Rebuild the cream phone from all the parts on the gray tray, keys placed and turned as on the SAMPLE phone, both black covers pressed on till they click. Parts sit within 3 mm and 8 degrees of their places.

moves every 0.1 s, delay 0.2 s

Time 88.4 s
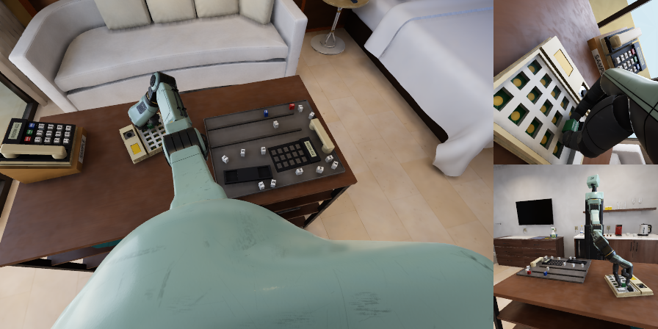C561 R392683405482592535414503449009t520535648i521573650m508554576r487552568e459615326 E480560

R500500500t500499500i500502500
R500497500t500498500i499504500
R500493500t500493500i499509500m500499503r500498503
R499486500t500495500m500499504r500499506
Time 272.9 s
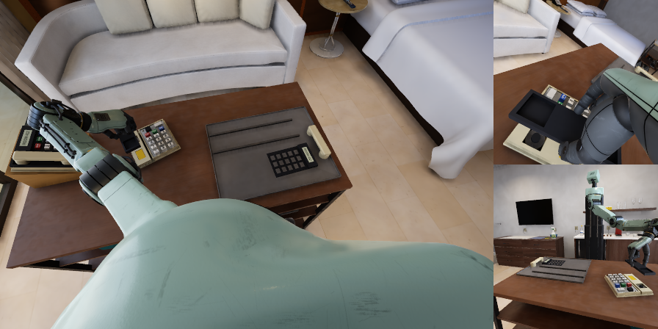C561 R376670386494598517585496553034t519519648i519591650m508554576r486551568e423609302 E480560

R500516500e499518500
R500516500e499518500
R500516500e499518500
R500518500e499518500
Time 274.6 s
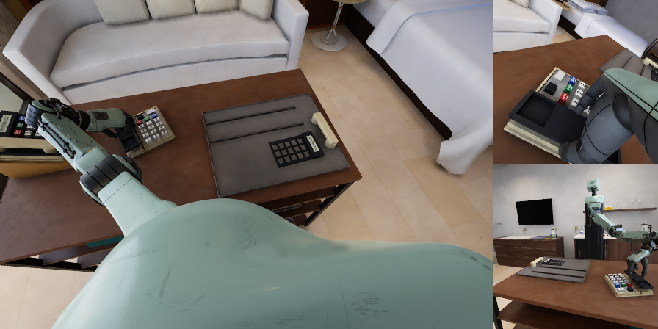C561 R376669386494598517585496553034t519519648i519591650m508554576r486551568e423611302 E480560

R500505500
R500503500
hold
hold
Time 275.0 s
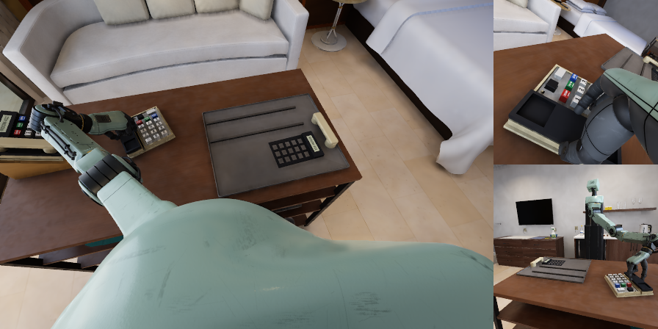C561 R376672386495598518585495552034t519519648i519591650m508554576r486551568e422610302 E480560

R500502500t501509499i501493499
Rt500501500i500499500
Rt500499500i500501500
R500501500501500500500
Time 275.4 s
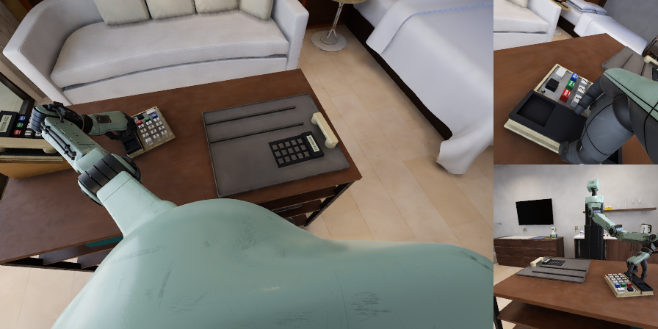C561 R376672386494598518585495552035t519519648i519591650m508554576r486551568e422610302 E480560

Rt500499500
R500499500500500500500t500499500i500501500
R500498500t500495500i500504500
R500498500t500495500i500504500
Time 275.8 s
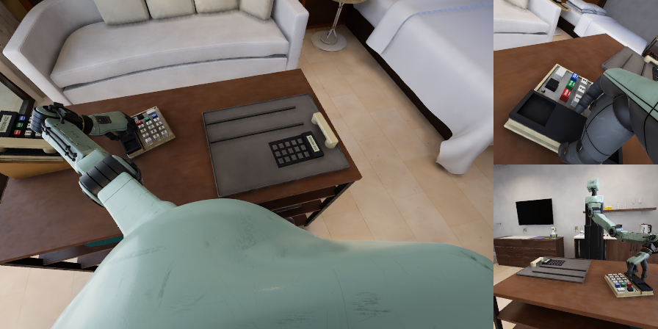C561 R376672386494598519585495552037t519517648i519593650m508554576r486551568e422611302 E480560

R500496500t500497500i500504500m500499503r500499502
R500493500t501500500m500499507r500499506
R500488500i500501500
R500485500t500501500m500500507r501499507
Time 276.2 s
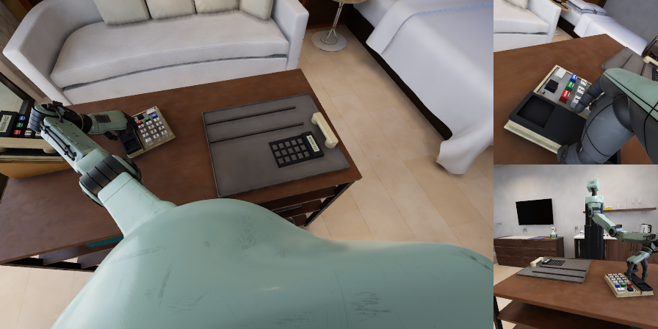C561 R376671386494598519585495552043t519513648i519597650m508553577r486551569e422611302 E480560

R500486500t500501500m500500507r501499506
R500490500m500500506r501498505
R500493500r500499503
R500494500
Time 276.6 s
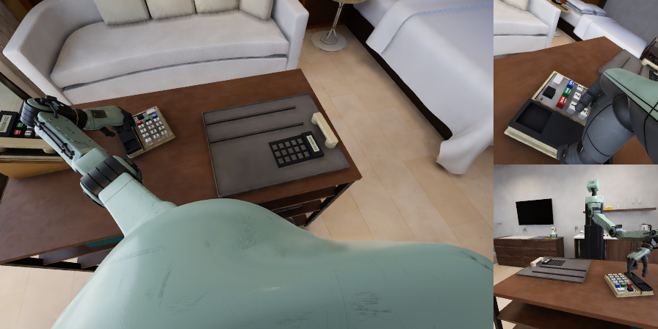C561 R376665386494598519585495552042t519514648i519598650m508553587r487549577e422611302 E480560

hold
hold
Rm500500501
hold
hold
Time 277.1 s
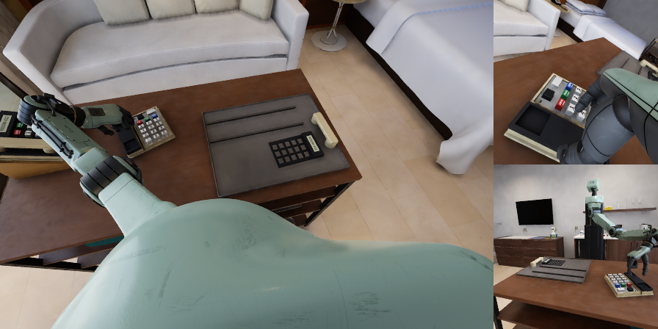C561 R376663386494598519585495552042t519514648i519598650m508553589r487548579e422611302 E480560

Rt513509502i501513499m499500506r500500502
Rt547531495i504535493m498513537r500499519
Rt564558476i509556480m496564560r496530556
Rt550578455i510552475m498616534r492591555
Rt505582444i511537475m500615492r492617520
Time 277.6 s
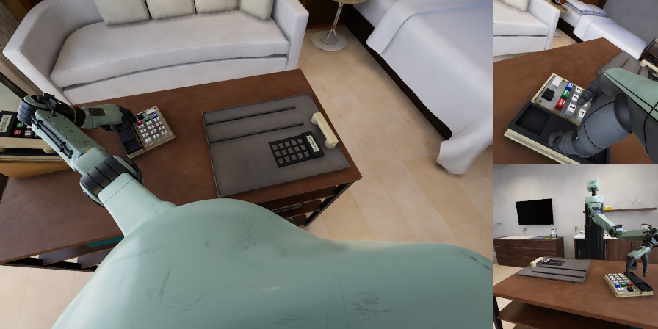C561 R376663386494598519585495552039t551531649i521622647m507557615r487547592e422611302 E480560

Rt484554462r495590484
Rt480527481i504505495m501513490r499538479
Rt492503500i497488512m500491508r500511490
Rt497485511i489453531m499446525r501479513
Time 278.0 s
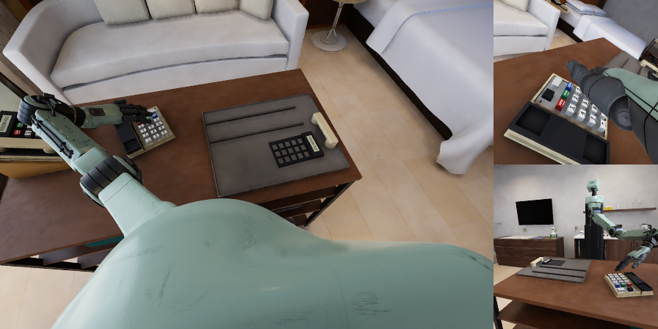C561 R376663386494598519585495552036t576620591i533669619m506680626r478664626e422611302 E480560

Rt489467517i489416532m500396502r504416517
Rt476452511i494408516m502392457r508385477
Rt461446495i499439502m503433445r508411445
Rt470462492i501475497r505464444
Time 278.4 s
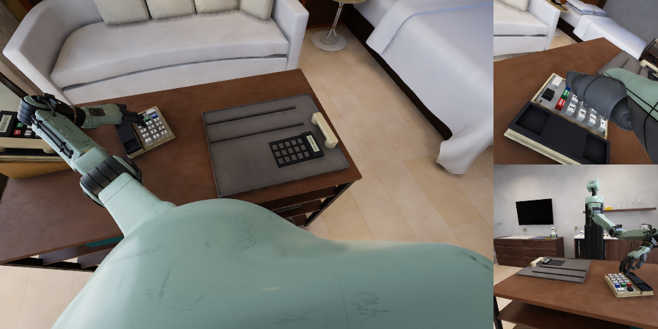C561 R376663386494598519585495552000t563601604i522606653m505593645r480611643e422611302 E480560

Rt483479496i500494499m501497490r501495474
Rt494496497i501496499m500499493r500500491
R500500500499499500500t498498499m500500494
R500499500499497498500t498498498i500496499
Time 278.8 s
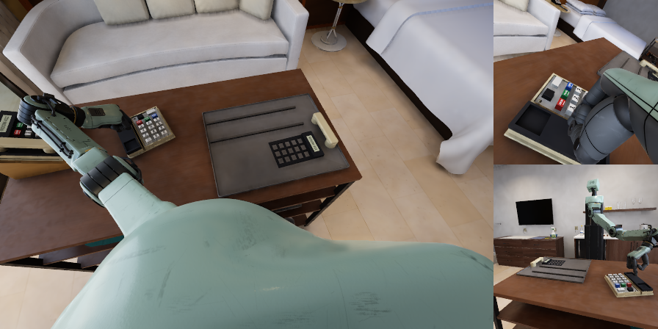C561 R376663386494598519585495552000t530555599i522564651m508553595r487548582e422611302 E480560

R500498500499494496500i500496499
R500498499498490494500
R500499499497487492500t499500499i500498499
R500500500497485491500
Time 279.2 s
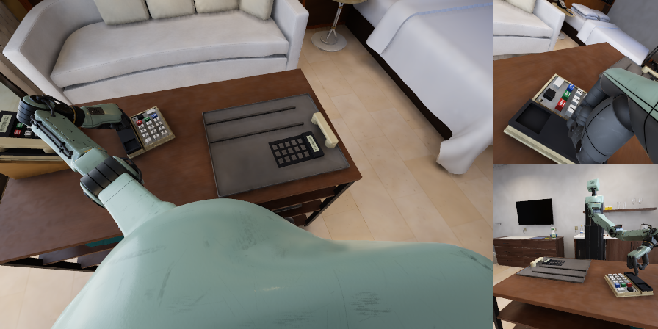C561 R376663386497599517581493558000t528553597i523559649m508553590r487548580e422611301 E480560

R499502500498485491500
R500506499499488492500i500502501
R500510499500491494500
R500512500
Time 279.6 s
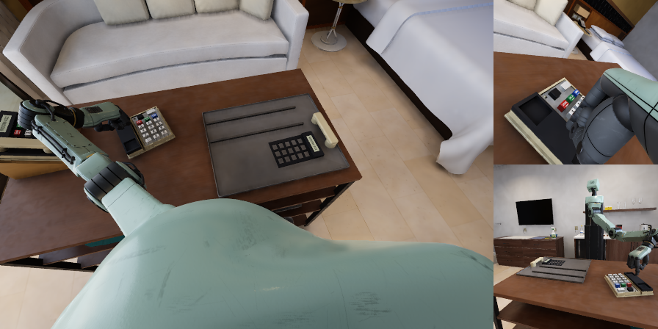C561 R376663385507599513565485575000t527552597i523556649m508553590r487548580e423614300 E480560

R500513500500499500500i499500500
R500511500
R500509500
R500508500
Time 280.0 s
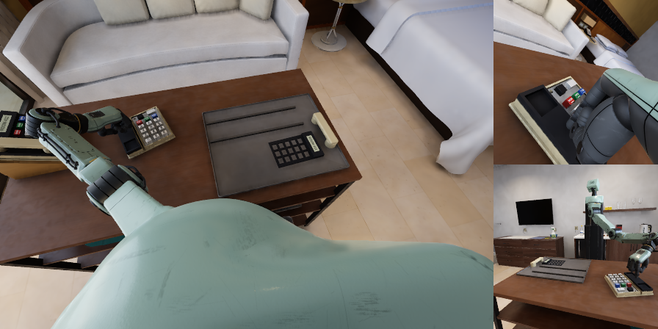C561 R376668385511599513560483579000t527553596i523558649m508553590r487548580e424616298 E480560

R500510500
R500513500
R500516500
R500516500
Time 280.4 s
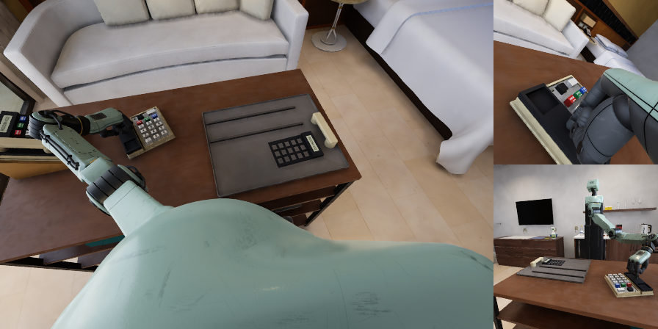C560 R376670386510598514560483578000t527553596i523557649m508553590r487548580e423616299 E480560

R499515500i500501500
R499508500
R500500500
R500489501i500502501
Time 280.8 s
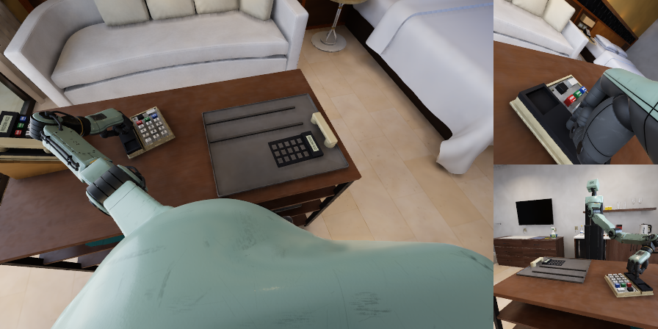C560 R376670386510598515560482578000t527553596i523557649m508553590r487548580e423616299 E480560

R500480500
R500483499i500501501
R501494499
hold
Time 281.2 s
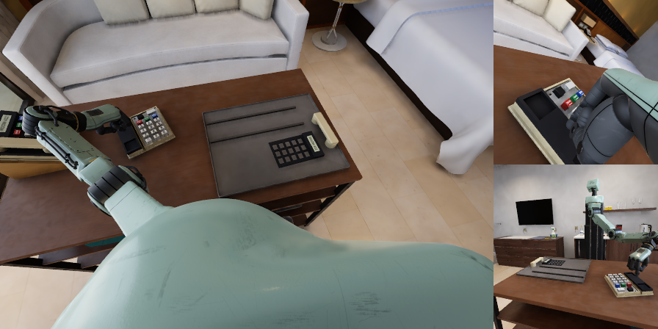C561 R376665385510599513560483578000t527553596i523558649m508553590r487548580e424617298 E480560

R500501501
Ri500499500
Rt500500510i499509503m500500505
Rt498492533i500530506m499506526
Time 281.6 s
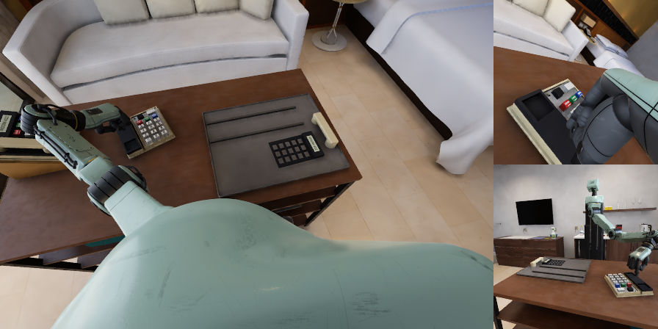C561 R376664385510599513560483578000t527553596i523558649m508553590r487548580e424616298 E480560

Rt495465550i503552503m498533551
Rt494443540i504555497m497562551
Rt495444518i507536495m499559532
Rt498468502i506518496m503541509
